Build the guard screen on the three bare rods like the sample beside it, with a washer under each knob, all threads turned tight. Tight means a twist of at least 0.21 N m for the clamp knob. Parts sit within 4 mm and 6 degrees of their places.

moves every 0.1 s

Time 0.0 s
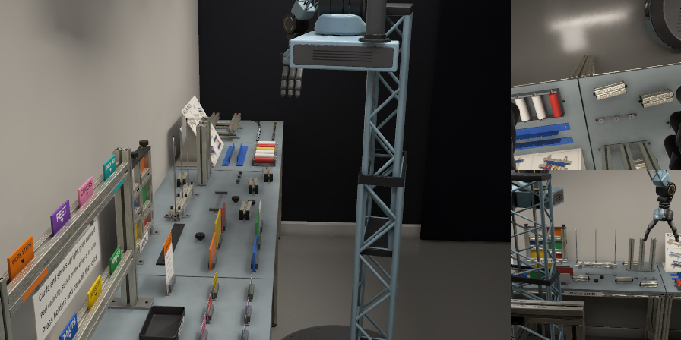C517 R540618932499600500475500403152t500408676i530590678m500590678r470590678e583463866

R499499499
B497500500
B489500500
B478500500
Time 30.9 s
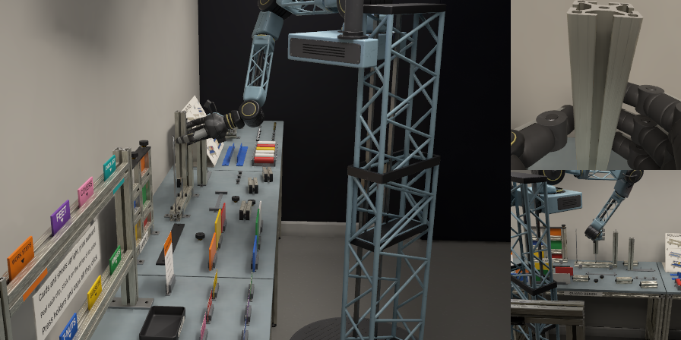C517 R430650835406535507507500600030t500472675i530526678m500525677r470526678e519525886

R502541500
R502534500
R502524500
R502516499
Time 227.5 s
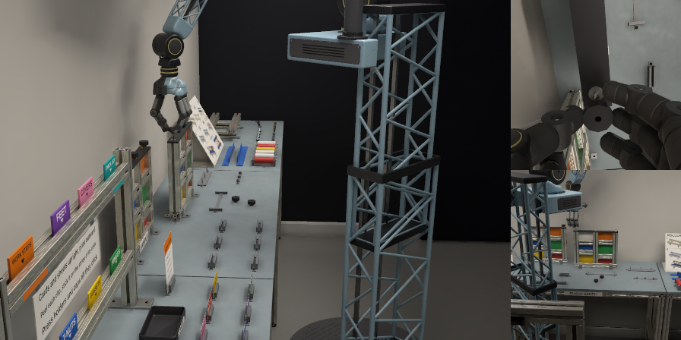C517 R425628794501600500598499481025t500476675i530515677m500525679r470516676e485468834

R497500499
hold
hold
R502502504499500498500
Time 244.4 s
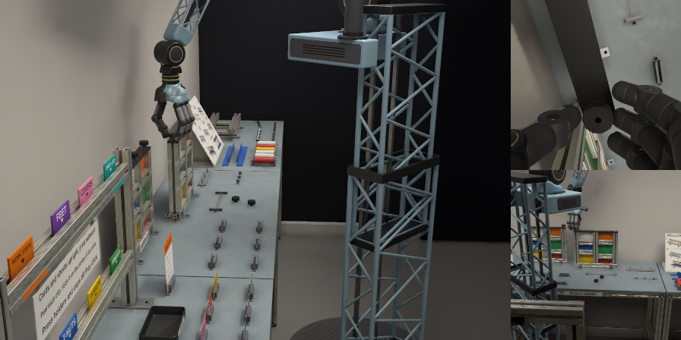C517 R426634796500600500594500465029t500474676i530523678m500526679r470523678e482471832

Rt500505500i500495500r500495500
Rt500502499i500500499m500495498r500500499
Rt500505498i500498499m500492498r500498499
R501499501500513500500t500508497i500497499m500489498r500497499
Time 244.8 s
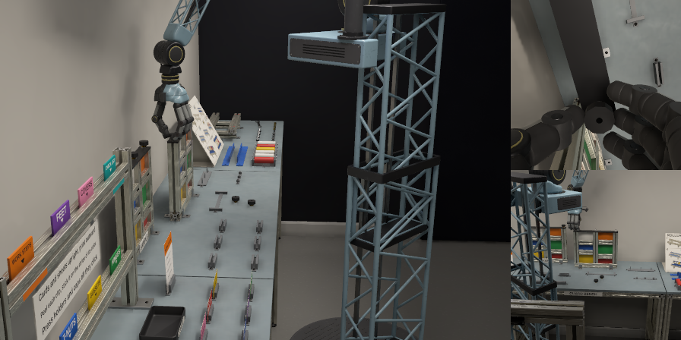C517 R425634796500600500594500466027t500476676i530520677m500527678r470520677e482471832

R501500501500532500500
R501500501500545501500
R501500500500549501500t500508498m500489498r500498500
R501500500500550500500i500499500
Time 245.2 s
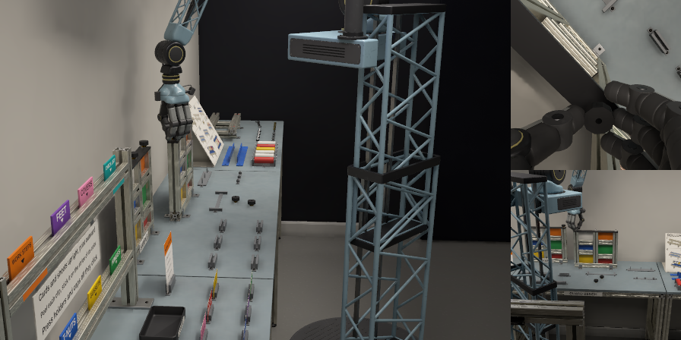C517 R426634797499600500560500420025t500477675i530517677m500526679r470517677e481467824

R501500501500550500500
R501500500500550500500i500499500m500489497
R501500500501550500500
R501500499501550500500
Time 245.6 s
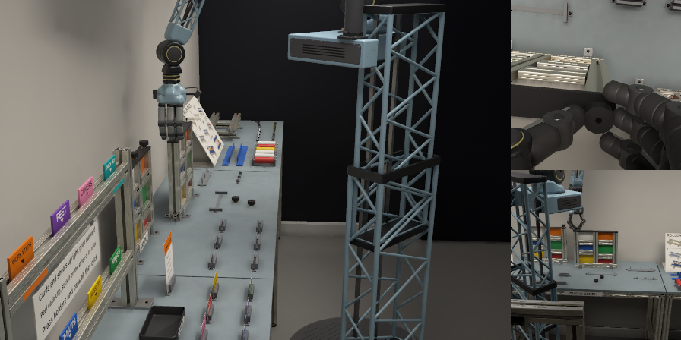C517 R426634797500600500489500401025t500478676i530516677m500526679r470516677e478463814

R501500499500550500500
R501500499500550500500
R501500499500550500500t500509497i500499500r500499500
R500500499500550500500
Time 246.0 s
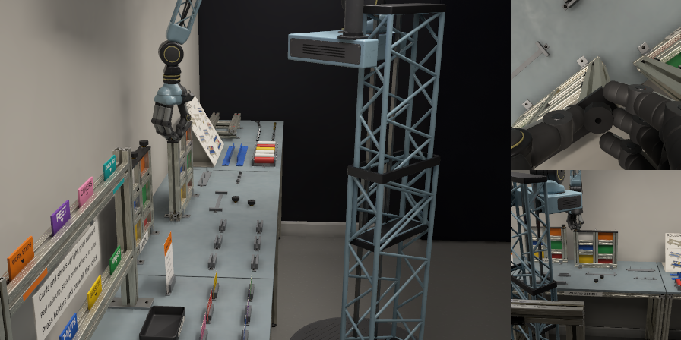C517 R426634797500600500424500435025t500477676i530516677m500525679r470516677e477461804

R500500499500550500500
R500500498501550500500
R500500498501550500500
R499500498500550500500
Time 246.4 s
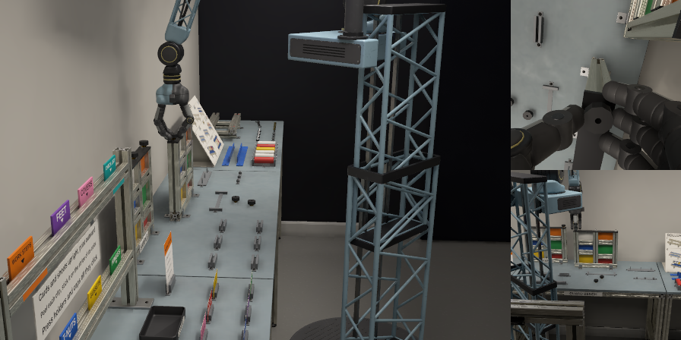C517 R427634797500600500400500504025t500477676i530515677m500525679r470515677e475460793

R499500499500550500500
R499500499500550500500
R499501498500550500500e497502471
R499501499500550500500
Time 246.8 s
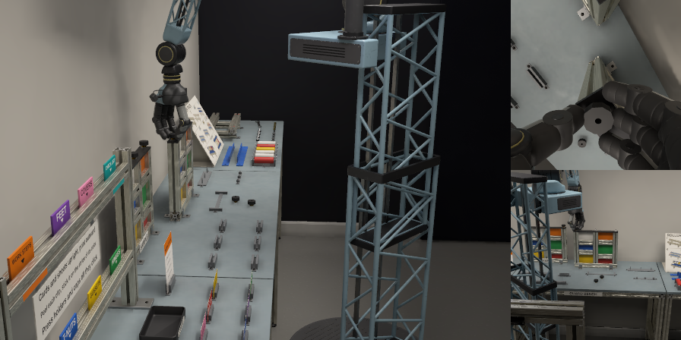C517 R426634796500600500430500571025t500477676i530515677m500526679r470515677e474461783

R498500499500550500500
R498500499500550499500
R498500499500550499500
R498501499501550500500
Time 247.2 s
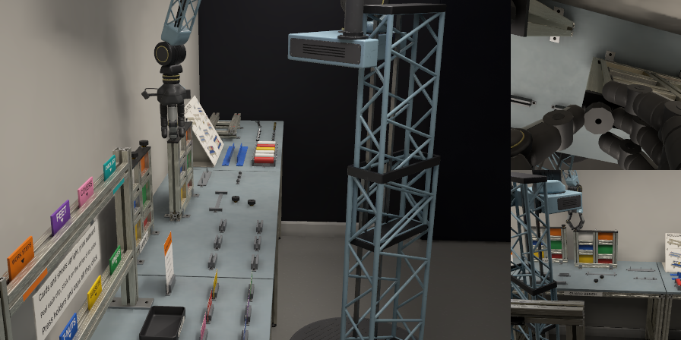C517 R426634796500600499497501600025t500478676i530515677m500526679r470515677e473463772

R499501500501550500500
R499500500500550500500
R499501501500550500500
R500501501500550499500
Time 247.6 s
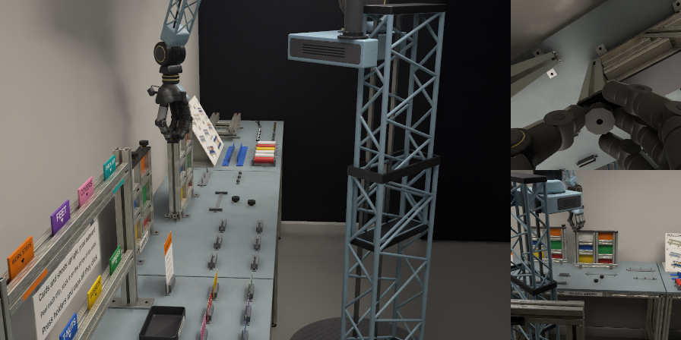C517 R425634797500600500566500575025t500479676i530515677m500527679r470515677e473466760

R500500501500550499500
R500501500500544500500t500504499m500494499
R500501500500534500500t500500499m500499500
R501500500500521500500t500499500i500501500m500501500r500501500
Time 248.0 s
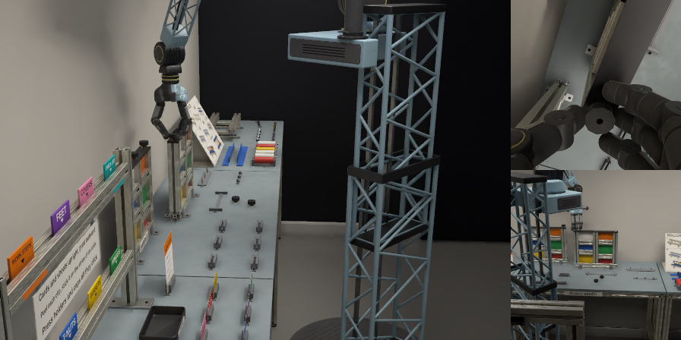C517 R425634797500600500598500521026t500478676i530515677m500527680r470515677e473471751

Rt500499500
Rt500499500i500502500r500502500
R500500501500500500500t500498500i500502500m500501500r500502500
Rt500494500i500506500m500505499r500506500
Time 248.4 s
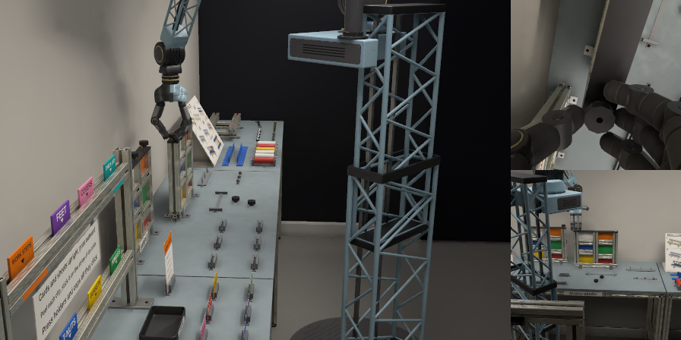C517 R425635797500600500599500513029t500476676i530517677m500529680r470516677e473471751

Rt500491500i500511501m500506499r500512501
Rt500493500i500511501m500504499r500511501
Rm500500499
R501500500500499500500m500498499r500504500
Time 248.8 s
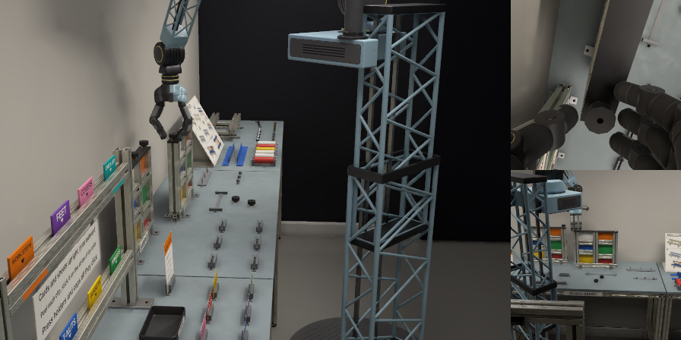C517 R425635797500600500599500513041t500469676i530527678m500533678r470528678e473471751

R501500500500484500500m500497500r500502500
R501500500500465500500i500501500m500497500e500492514
R501499501500453500500
R502499501500450500500
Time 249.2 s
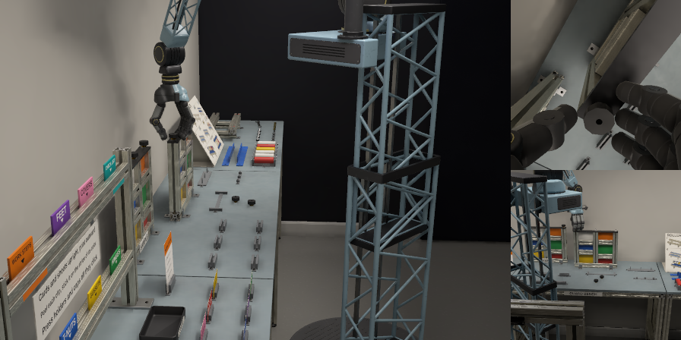C517 R425635797500600500584500554038t500468676i530529678m500530678r470529678e473469756

R502500501500450500500
R501500501499450501500
R501500500499449500500
R501499500500449500500
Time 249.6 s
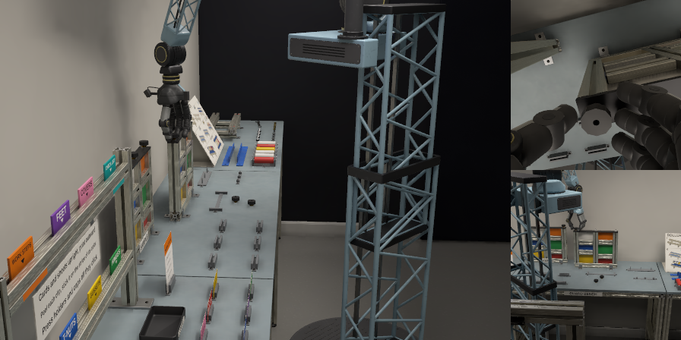C517 R426635797500600500525500597038t500468676i530529678m500530678r470529678e473464768

R500499500500450500500
R500499500499450500500
R501500501499450500500
R500500501500450500500
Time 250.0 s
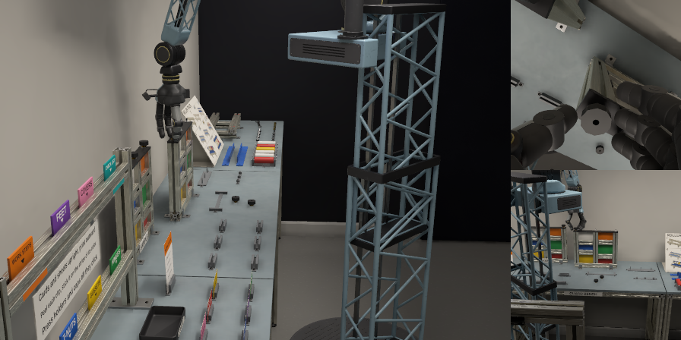C517 R426635797500600500451500587038t500468676i530529678m500530678r470529678e474462779

R500499499500450500500
R500499499499450500500
R501500501499450500500
R501500502500450500500
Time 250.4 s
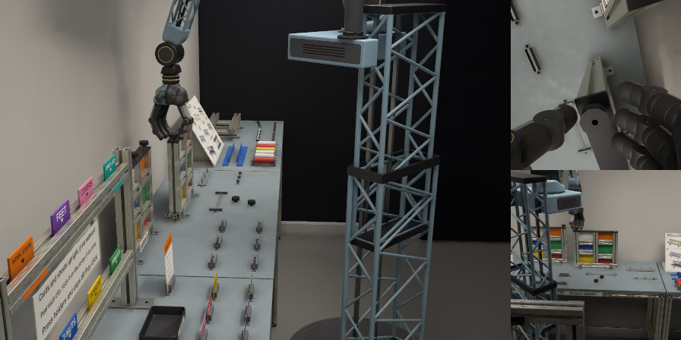C517 R426635797500600500405500531038t500468676i530529678m500530678r470529678e475461789

R500499500500450500500
R500499498500450500500
R500500500499450500500
R501500501499450499500
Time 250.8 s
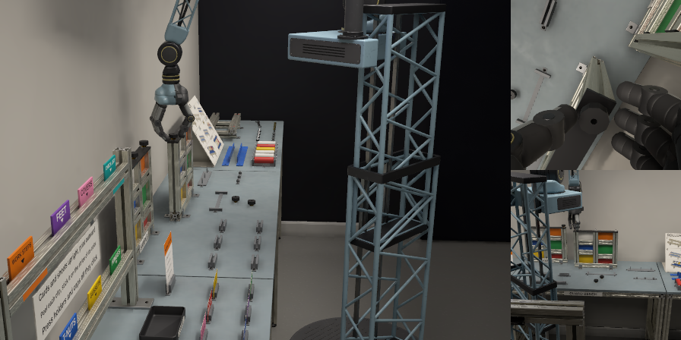C517 R426634796500600500410500457038t500468676i530529678m500530678r470529678e476461799

R500500501500450500500
R500500500500450500500
R501500499500450500500
R501500501500450500500e504505522
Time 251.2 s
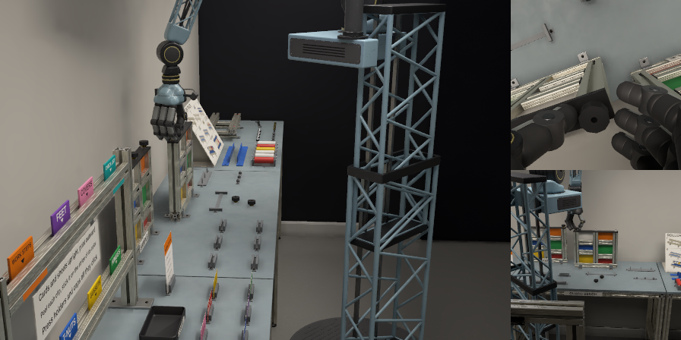C517 R426634796500600500464500407038t500468676i530529678m500530678r470529678e477462809

R501500501500450500500
R500500500500450499500
R500500500500450499500
R500500501499450500500
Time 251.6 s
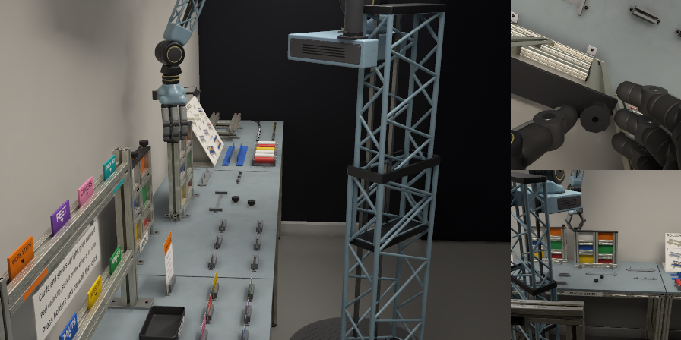C517 R426634796500600501537500407038t500468676i530529678m500530678r470529678e479465819

R501500500499450500500
R501500500500450500500
R499500500500459500500t500504500i500497500m500496500r500496500
R498500500500472500500t500507500i500493500m500492500r500493500
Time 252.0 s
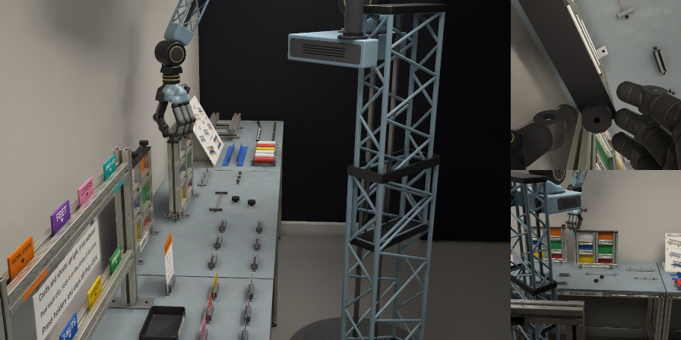C517 R426634796500600500588500453037t500469676i530529678m500529678r470529678e482470830

R499500501500485500500t500510500i500490500m500490500r500490500
Rt500500499i500501500m500500499r500501500
Rt500500499i500503500m500499499r500502500
R499500501t500503498i500502499m500497498r500502499
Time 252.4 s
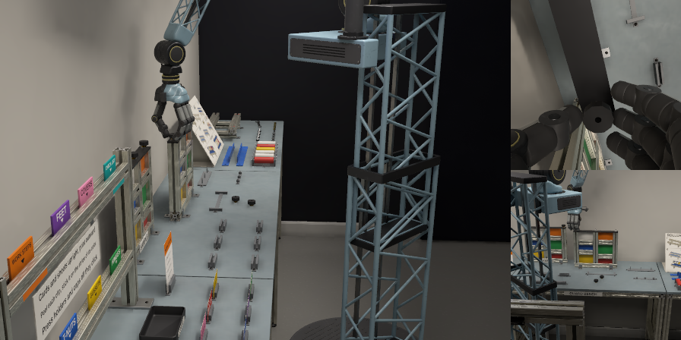C517 R425634796500600500594500466030t500474675i530525678m500527678r470525678e482471832

Rt500506498i500498499m500495499r500498499
hold
R500500501500506500500t500506499i500497500m500493499r500497500
R501500501500523500500t500505499m500493498
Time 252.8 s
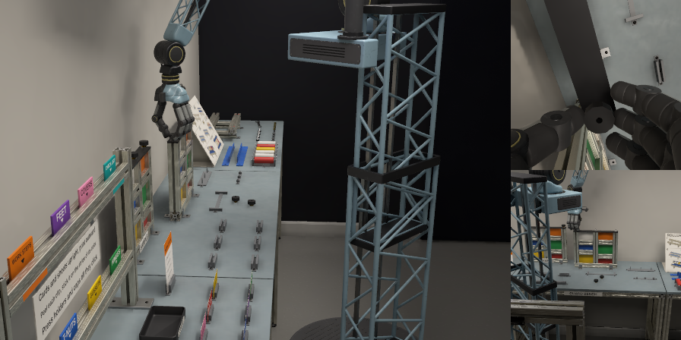C517 R425634796500600500591500458027t500477674i530523677m500527678r470522677e482471831

R501499501500540500500i500498500m500492498r500498500
R501500500500548500500t500503499m500493498
R501500500500550500500t500504499m500493498
R501499500500550501500
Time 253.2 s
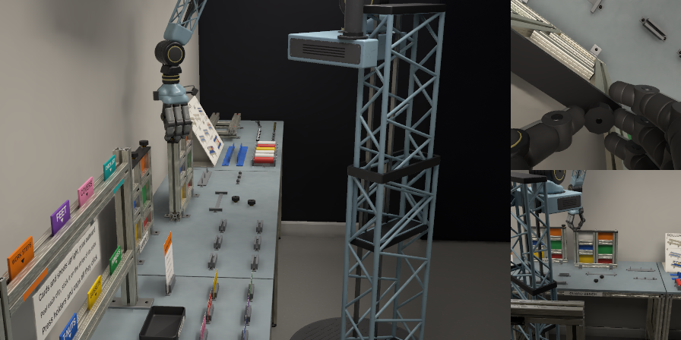C517 R426634797500600500542500409026t500477674i530521677m500526678r470521677e480467823

R501500500500550501500t500506499i500498500m500492499r500498500
R501500499500550500500m500492498
R501500499500550500500t500506498m500492498
R501500500500551500500t500507498i500498500m500491498r500498500
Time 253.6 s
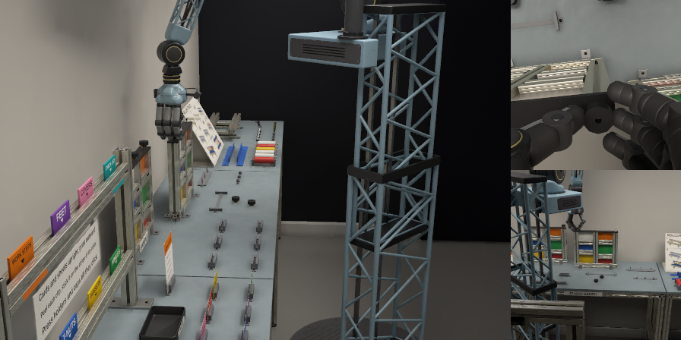C517 R426634797499600500469500405025t500478675i530520677m500526678r470519677e478463812

R501500499500551500500
R500500499500550500500t500507498
R500500499500550500500
R500500499500550500500t500508498
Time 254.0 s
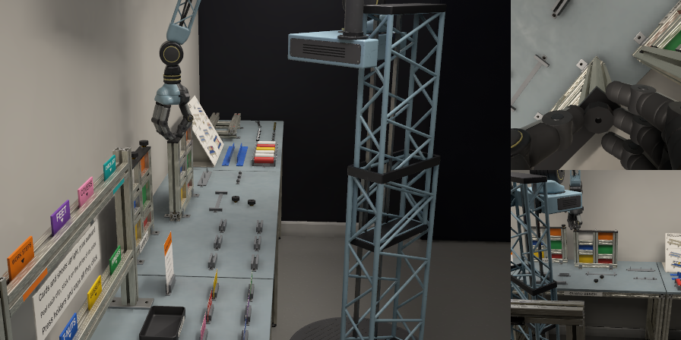C517 R426634797500600500412499452025t500477675i530518677m500526679r470518677e476461802

R500500498500550500500i500499500m500491498r500499500
R500500498500550499500
R499501499500550499500
R499501499501550500500
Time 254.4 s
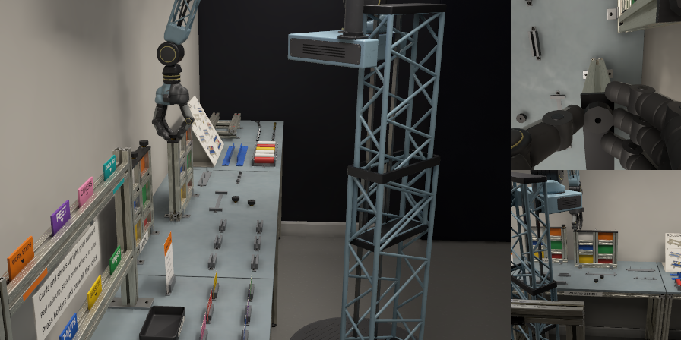C517 R426634797500600499403500525025t500477675i530518677m500525679r470517677e475461792

R499500499501550500500e496502470
R499501499500550500500
R499501499500550500500
R499501499500550500500
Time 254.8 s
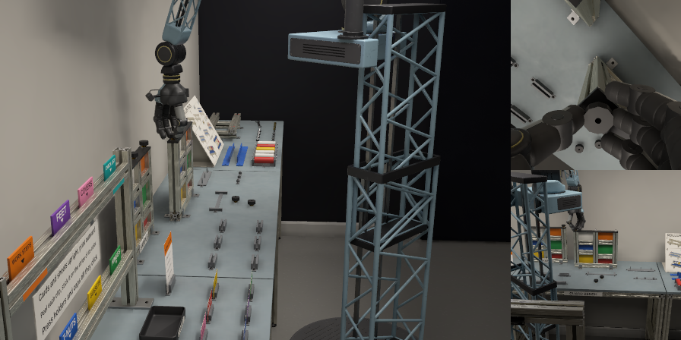C517 R426634796500600500446500584025t500477675i530517677m500525679r470517677e474461781

R499501499500550500500
R499501500501550500500
R499501500501550499500t500509497i500499499m500489497r500499499
R498501500500550499500
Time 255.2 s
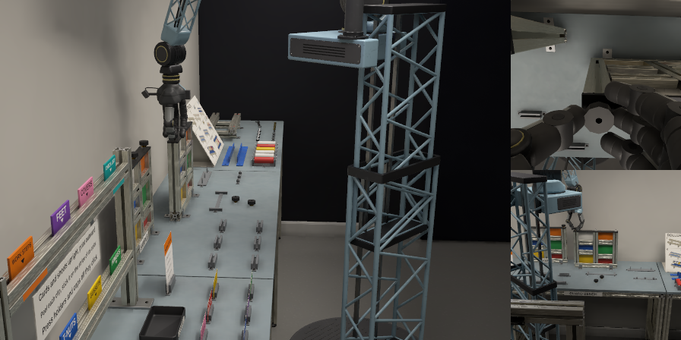C517 R426634796500600500518500598025t500478675i530517676m500526679r470516676e473463770

R499501500500550500500
R499501501500550500500
R499501501500550500500
R500501501500549500500e499513471
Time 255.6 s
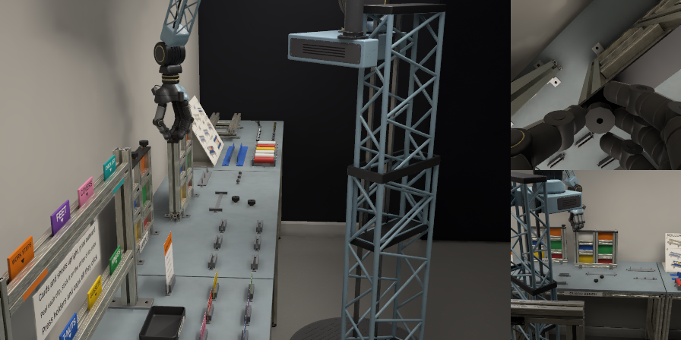C517 R425634797500600500580501560025t500479675i530516676m500527679r470516676e473467759

R500501501500546499500t500505498m500491498
R500501501500537499500t500502499m500497499
R500501501500527500500t500499500m500499500
R501501500500515500500i500501500m500501500r500501500
